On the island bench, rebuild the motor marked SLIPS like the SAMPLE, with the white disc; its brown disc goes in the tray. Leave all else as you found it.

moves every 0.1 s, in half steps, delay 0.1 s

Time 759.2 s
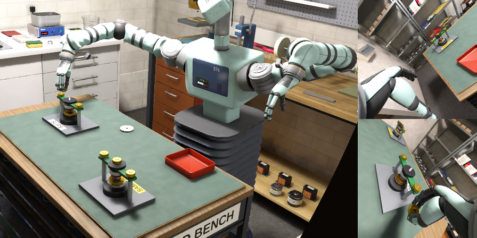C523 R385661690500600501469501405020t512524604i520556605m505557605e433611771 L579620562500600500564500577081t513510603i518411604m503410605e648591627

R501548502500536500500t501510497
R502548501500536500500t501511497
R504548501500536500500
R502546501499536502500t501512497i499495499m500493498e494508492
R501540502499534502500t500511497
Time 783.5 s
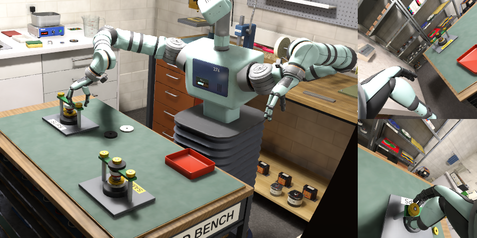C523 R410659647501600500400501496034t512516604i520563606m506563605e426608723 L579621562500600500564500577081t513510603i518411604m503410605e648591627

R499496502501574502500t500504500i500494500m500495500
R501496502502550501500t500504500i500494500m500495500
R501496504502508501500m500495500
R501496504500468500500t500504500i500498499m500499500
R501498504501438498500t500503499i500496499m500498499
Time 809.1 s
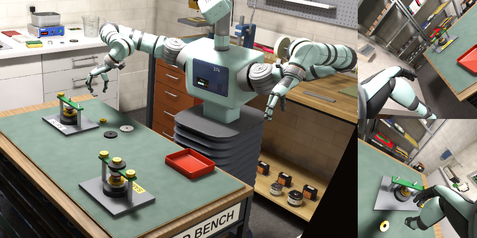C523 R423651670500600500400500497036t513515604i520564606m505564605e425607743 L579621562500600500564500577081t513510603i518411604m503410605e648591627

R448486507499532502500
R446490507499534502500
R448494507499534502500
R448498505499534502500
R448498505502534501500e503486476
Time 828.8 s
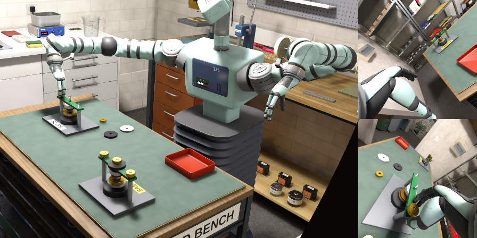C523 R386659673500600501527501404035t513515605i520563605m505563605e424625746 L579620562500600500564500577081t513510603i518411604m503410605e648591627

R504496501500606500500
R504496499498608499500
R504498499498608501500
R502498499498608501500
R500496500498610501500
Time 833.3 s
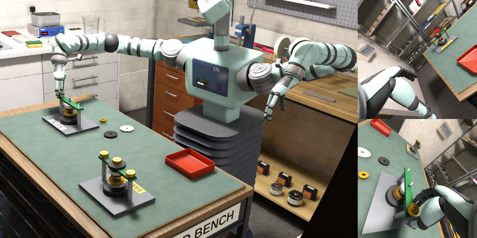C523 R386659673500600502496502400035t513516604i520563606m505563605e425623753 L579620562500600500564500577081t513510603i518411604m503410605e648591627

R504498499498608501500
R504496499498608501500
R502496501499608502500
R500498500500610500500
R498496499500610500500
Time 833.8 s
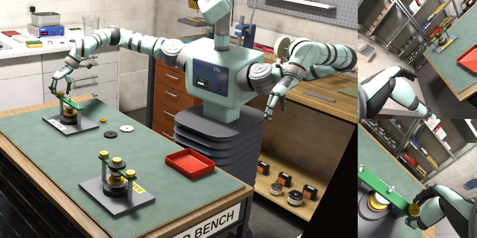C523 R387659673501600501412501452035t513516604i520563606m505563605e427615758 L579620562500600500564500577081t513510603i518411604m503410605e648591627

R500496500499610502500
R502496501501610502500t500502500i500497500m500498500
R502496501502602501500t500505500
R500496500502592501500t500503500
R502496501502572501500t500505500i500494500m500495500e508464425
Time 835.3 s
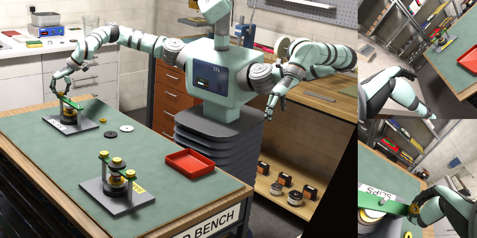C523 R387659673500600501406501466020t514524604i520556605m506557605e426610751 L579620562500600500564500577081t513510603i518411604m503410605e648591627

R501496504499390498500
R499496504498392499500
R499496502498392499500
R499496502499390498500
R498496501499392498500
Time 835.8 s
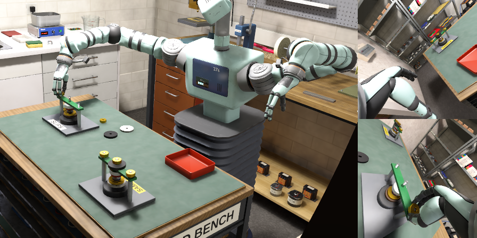C523 R386659673500600502482502402020t513524604i520556605m505557605e427613759 L579620562500600500564500577081t513510603i518411604m503410605e648591627

R498496501498398499500
R500496500498408499500t499509498i499494499m500496499
R500496500500428500500t499503499i500498499m500499499e491526412
R502496501500448500500t499500500i500501500m500501500
R501498502501472498500t500499500i500501500m500502500
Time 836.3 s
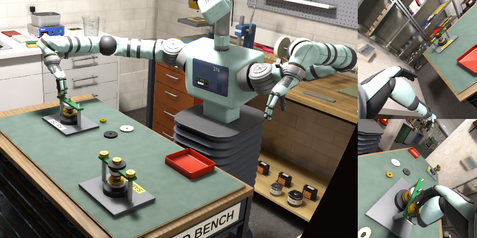C523 R386659673500600499563500423022t514523604i521557605m505558605e423623736 L579620562500600500564500577081t513510603i518411604m503410605e648591627

Rt500498500i500502500m500502500
R502496501502498501500t500498500i500502500m500503500
Rt499494500i500505500m500504500
hold
hold
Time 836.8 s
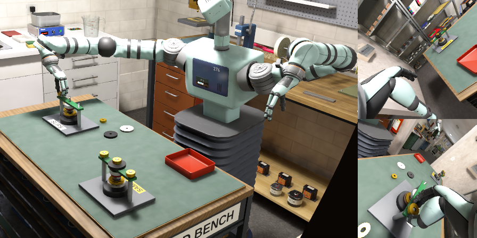C523 R386659673500600500567500426029t514519604i521561605m505562605e423623734 L579620562500600500564500577081t513510603i518411604m503410605e648591627

R503498503500520500500i499501500e500520521
R503498503500540500500m501500500
R501496504500560500500
R501496504500578500500
R503496503499592502500
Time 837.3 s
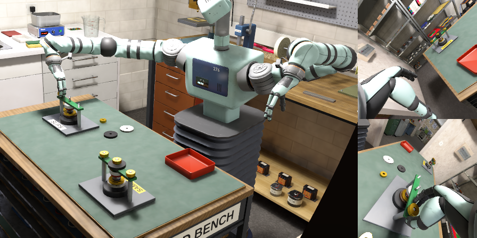C523 R386659673500600501536501407034t513516604i520563605m506563605e423625743 L579620562500600500564500577081t513510603i518411604m503410605e648591627

R504496501498600501500
R504498501498602501500
R504498501498602499500
R504498499498602499500t500499500
R502496501499602502500
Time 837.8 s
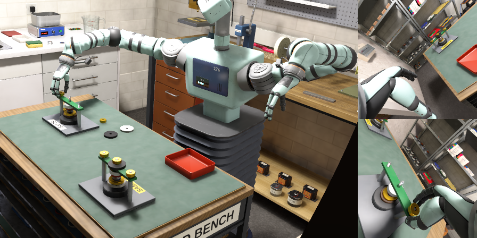C523 R387659673501600501445501416034t513516604i520563605m506563605e427617760 L579620562500600500564500577081t513510603i518411604m503410605e648591627

R500496500499604502500
R500496500498604501500
R500496500499604502500
R500496500502602501500t500502500i500497500m500498500
R500496500502596501500t500503500i500498500m500499500
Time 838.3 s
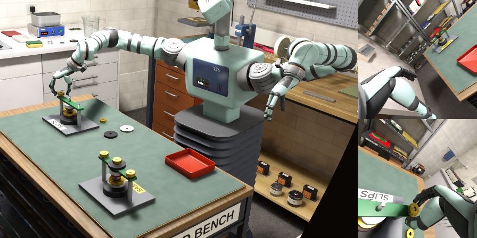C523 R386659673500600500400500499034t513516604i520563605m506563605e425616750 L579620562500600500564500577081t513510603i518411604m503410605e648591627

R502496501502586501500t500507499i500496499m500497499
R502496501502570501500t500503500i500496500m500496500
R501496502502546501500t500503500i500495500m500495500
R501496502500508500500t500502501
R501498502500474500500t500503500i500497500m500497500
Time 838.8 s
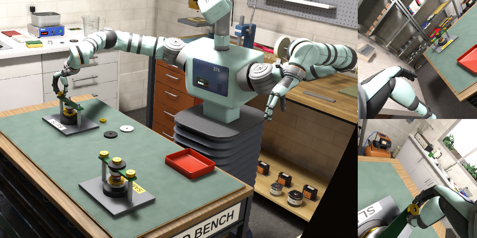C523 R386658672500600500418500557024t513521604i520557605m506558605e424613732 L579621562500600500564500577081t513510603i518411604m503410605e648591627

R503498505500446500500t499500500i500499500m500499500
R503498503501426498500t500505499i500496499m500497499
R501498502501414498500t500510497i499494498m499495498
R501498502500408500500t501513497i499492498m499494498
R501498502498404499500t501512497
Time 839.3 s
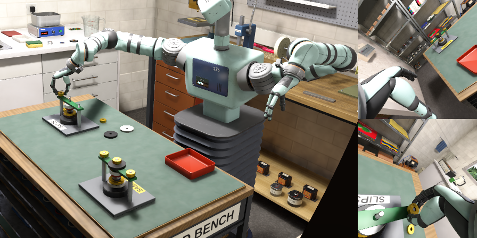C523 R386659673500600501400500498020t513523604i520557605m505556605e424616745 L579620562500600500564500577081t513510603i518411604m503410605e648591627

R501498502498402499500t501512497i499491498m500494498
R501498502500404500500t501512497m500493498
R501498502501404498500
R501498502499404498500
R501498502498404499500
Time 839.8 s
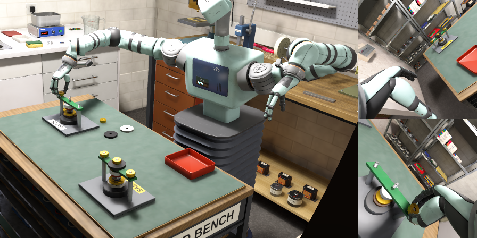C523 R386659673500600501441501419020t512524604i520557605m505556605e427617760 L579620562500600500564500577081t513510603i518411604m503410605e648591627

R501496502500404500500
R501496502500404500500
R501496502500410500500
R501494502500420500500
R501492502500436500500
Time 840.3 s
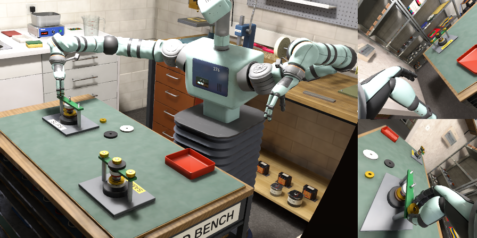C523 R386658673500600500525500403020t512524604i520556605m505555605e425625751 L579621562500600500564500577081t513510603i518411604m503410605e648591627

R501492502500454500500
R503494503502476501500t502511497i499492498m500495498
hold
R501498502500500500500
hold
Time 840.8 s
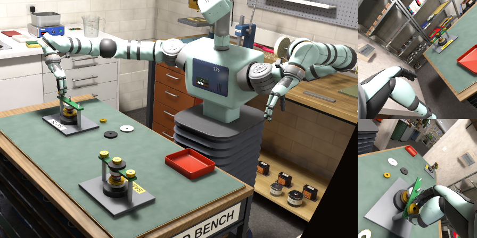C523 R386658673500600500552500414020t512523604i520556605m505555605e423626740 L579620562500600500564500577081t513510603i518411604m503410605e648591628

hold
R501482502
R503466503500502500500
R510456507500514500500e503474524
R521454515500530500500
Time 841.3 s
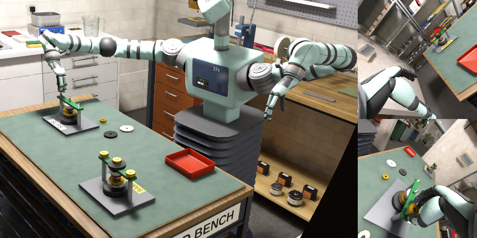C523 R386653673500600500550500413020t513523604i520556605m505555605e423625740 L579620562500600500564500577081t513510603i518411604m503410605e648591627

R532466524500536500500
R543484532500536500500
R548494535500536500500
R548498533498534499500
R546504533498534499500
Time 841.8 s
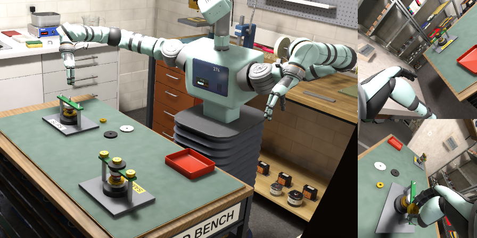C523 R396648680499600501518501402020t513523604i520556605m505555605e427617760 L579620562500600500564500577081t513510603i518411604m503410605e648591627

R545510530501536498500
R543518530501536498500
R539526529500536500500
R532536524500534500500
R526544518498534499500
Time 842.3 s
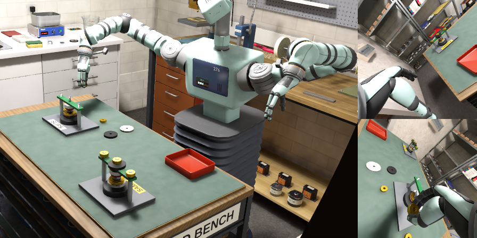C523 R408654688499600501484501401020t513523604i520556605m505555605e438604776 L579620562500600500564500577081t513510603i518411604m503410605e648591627

R517548512498536499500
R512550510501536498500
R506552506501534498500
R503552503500534500500
R501552502499536502500
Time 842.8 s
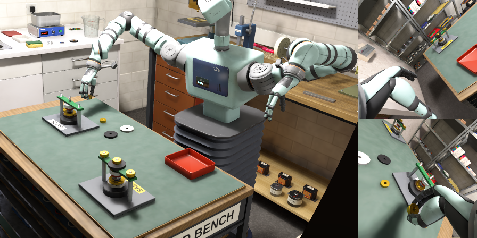C523 R411669690501600501452501412020t513523604i520556605m505555605e440601779 L579620562500600500564500577081t513510603i518411604m503410605e648591627

R501552502499536502500
R500548500500536500500
R500542500500534500500
R500530500499522502500
R501518502t501509497i499494498m500497499
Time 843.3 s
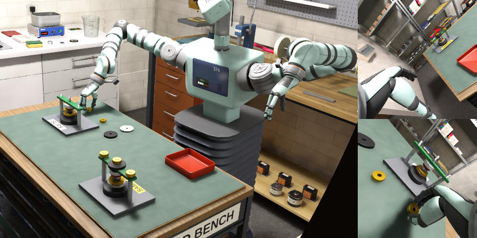C523 R411682690500600500427500432020t513523604i520556605m505555605e435612776 L579620562500600500564500577081t513510603i518411604m503410605e648591627

R503506503t500503500i500498500m500499500
Rt500499500i500501500m500501500
Rt500499500i500502500m500501500
Rt500499500i500502500m500502500
Rt500498500i500503500m500503500
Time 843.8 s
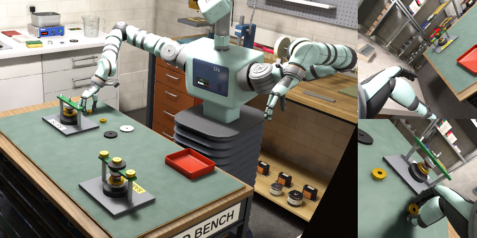C523 R411684690500600500426500433023t512521604i520558605m505557605e435614776 L579620562500600500564500577081t513510603i518411604m503410605e648591627

Rt500495500i500505500m500506500
Rt500495500i500505500
Rm500504500
hold
hold
Rt501499500
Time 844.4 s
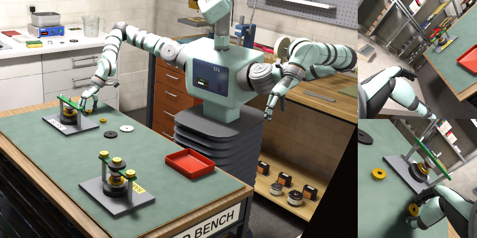C523 R411684690500600500426500433035t512516604i520564606m505563605e435614776 L579620562500600500564500577081t513510603i518411604m503410605e648591627

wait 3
R501486502
R501470502
R500448500
R500426500
R500412500
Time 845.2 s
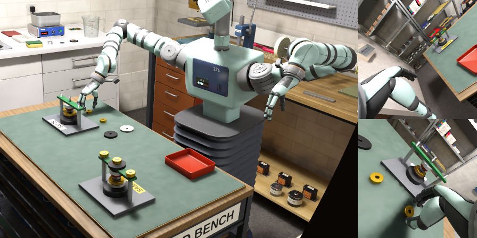C523 R411678690500600500426500433035t513515604i520564606m505563605e436610776 L579620562500600500564500577081t513510603i518411604m503410605e648591627

R499406496
R494406484
R486414469
R476434447
R470456428498500501500
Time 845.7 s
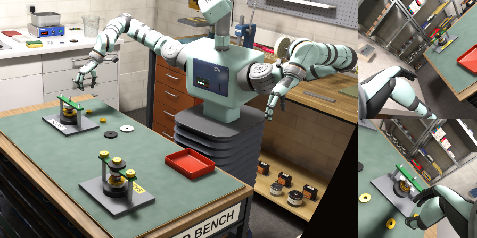C523 R409654686500600500426500433035t513515604i520564606m505563605e437605776 L579620562500600500564500577081t513510603i518411604m503410605e648591627

R466476419e451558414
R466492419
R471500429
R478506443
R486516464
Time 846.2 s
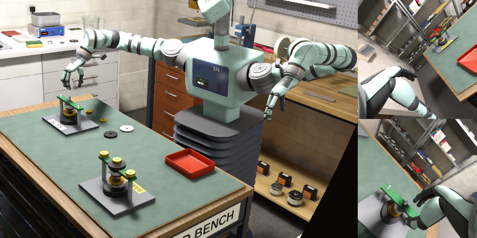C523 R400648665500600500426500433035t513515604i520564606m505563605e425619754 L579621562500600500564500577081t513510603i518411604m503410605e648591627

R492526485
R497518497
hold
hold
hold
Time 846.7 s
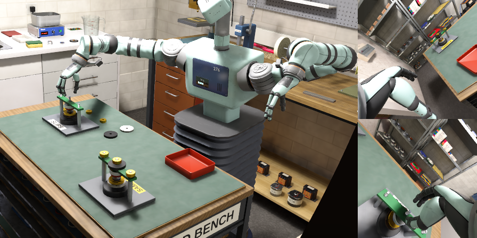C523 R398653660499600499426499433035t513515604i520564606m505563605e424623749 L579620562500600500564500577081t513510603i518411604m503410605e648591627

R501510502
R499524502
R499530502
R499532502t500503500i500496500m500498500
R501528502t500505500i500494500m500495500
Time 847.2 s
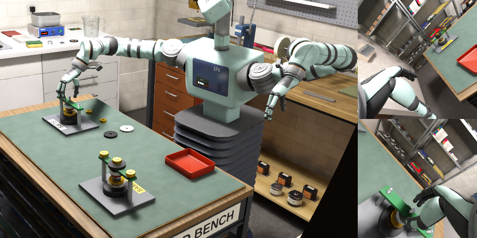C523 R398658659499600499426499433035t513515604i520564606m505563605e424625749 L579620562500600500564500577081t513510603i518411604m503410605e648591627

R501520502i500494500
R502508501t500504500m500495500
Rt500503500i500497500m500499500
Rt500501500i500499500m500499500
R501498502t500502500i500498500m500499500
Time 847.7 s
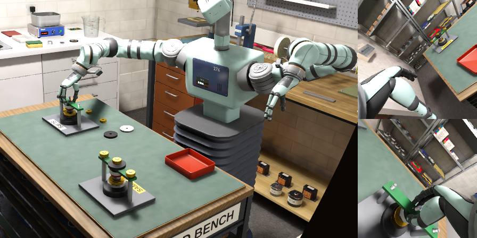C523 R398662659499600499426499433023t513521604i520557606m505558605e424627749 L579620562500600500564500577081t513510603i518411604m503410605e648591627

Rt500506499i499495499m500496499
Rt500510497i499493498m500495498
Rt500510497
Rt501510498m500495499
Rt501510498m500496499
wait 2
R501482502
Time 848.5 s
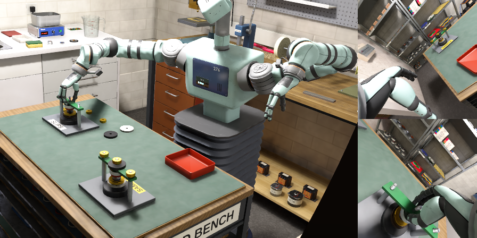C523 R398662659499600499426499433020t513523604i520555605m505555605e424627749 L579620562500600500564500577081t513510603i518411604m503410605e648591627

R501466502
R501452502
R503444503
R513446512
R526458525
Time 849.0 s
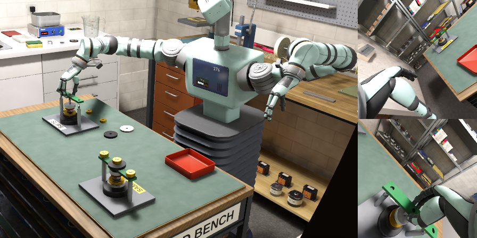C523 R398653660499600499426499433020t513523604i520555605m505555605e424624749 L579620562500600500564500577081t513510603i518411604m503410605e648591627

R546474541
R560492556
R570512565
R570532565
R557558553
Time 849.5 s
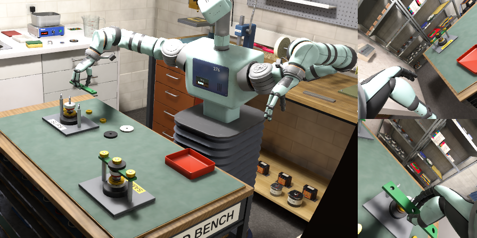C523 R411649671498600499426498433020t513523604i520555605m505555605e428615762 L579620562500600500564500577081t513510603i518411604m503410605e648591627

R539582537
R521594521
R508596509
R503580503
R501558502
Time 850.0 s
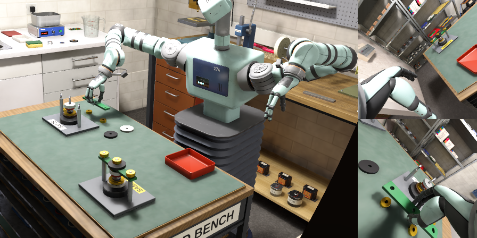C523 R420674680499600499426499433020t513523604i520555605m505555605e431619770 L579621562500600500564500577081t513510603i518411604m503410605e648591627

R501534502
R503518503t501508498i500496499m500497499
R501508502t500503500i500499500m500499500
Rt500499500i500501500m500501500
Rt500499500i500501500m500501500
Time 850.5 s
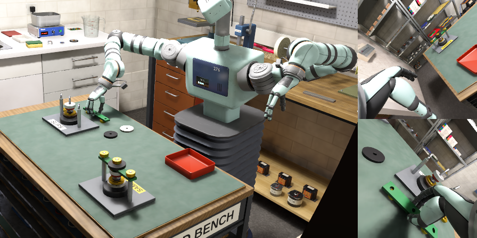C523 R420682680499600499426499433020t513522604i520555605m505555605e430623769 L579620562500600500564500577081t513510603i518411604m503410605e648591627

Rt500498500i500502500m500502500
Rt500498500i500503500m500503500
Rt500495500i500506500m500505500
hold
Rm500503500
Rm500502500
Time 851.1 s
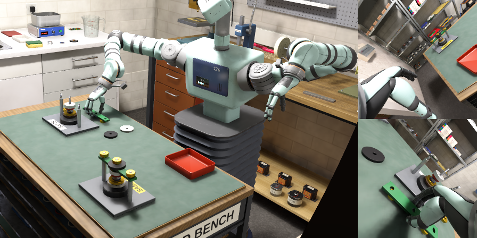C523 R420682680499600499426499433031t513517605i520561605m505561605e430623769 L579620562500600500564500577081t513510603i518411604m503410605e648591627

hold
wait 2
R502486501
R502470501t500498500i500503500m500503500
R501444502t500492500i500508500m500508500
R499420502t500490500i500511500m500510500
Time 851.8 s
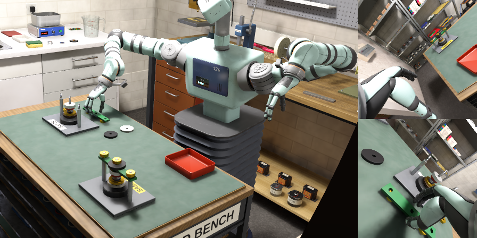C523 R420679680499600499426499433035t513516604i520563605m505563605e430621769 L579620562500600500564500577081t513510603i518411604m503410605e648591627

R499404498i500508500
R492400491t500495500
R473408477
R456424459
R439450446
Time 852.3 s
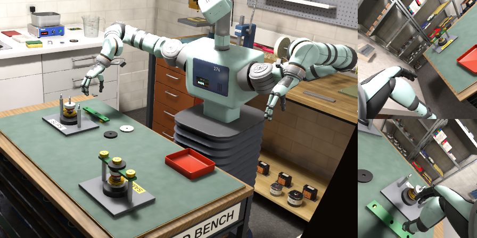C523 R417655677499600499426499433055t512506605i520573605m505573605e431613768 L579620562500600500564500577081t513510603i518411604m503410605e648591627

R429474439499500502500
R434492442
R447504453
R467516471
R483526487
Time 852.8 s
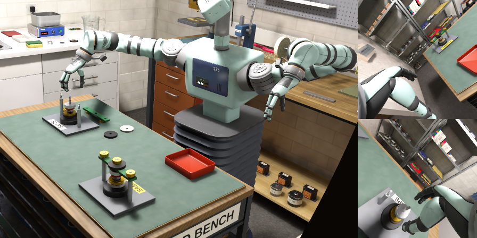C523 R400648662500600500426500433055t512505605i520573605m505573605e424621751 L579621562500600500564500577081t513510603i518411604m503410605e648591627

R492520498
hold
hold
hold
R502516501
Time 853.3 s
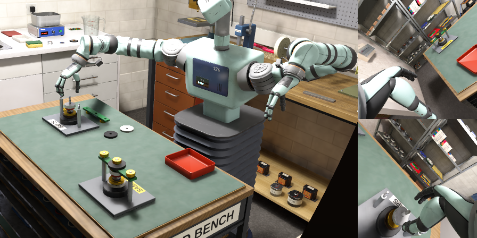C523 R398652660499600499426499433055t512505605i520573605m505573605e424624749 L579620562500600500564500577081t513510603i518411604m503410605e648591627

R502534501
R502544501
R502546501t500503500i500497500m500497500
R502536501t500505500i500495500m500495500
R501522502t500505500
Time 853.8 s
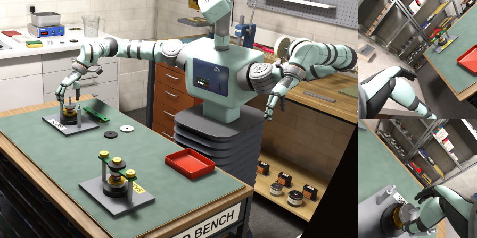C523 R398662659499600499426498433054t512506605i520573605m505573605e424628749 L579620562500600500564500577081t513510603i518411604m503410605e648591627

R501508502t500504500i500496500m500496500
Ri500499500m500499500
Rt500507500i500497500m500497500
Rt500504500i500495500m500496500
Rt500504500i500495500m500495500
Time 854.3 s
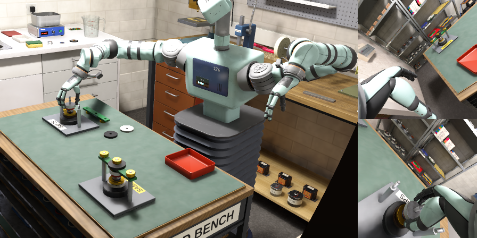C523 R398665659499600499426498433043t513512605i520567605m505567605e424629750 L579620562500600500564500577081t513510603i518411604m503410605e648591627

Rt500498500i500495500m500495500
Rt500501500i500499500m501500500
Rt501507499i499498499m500499499
Rt501513498i499497499m500498499
Rt501513498i499496499m500496499
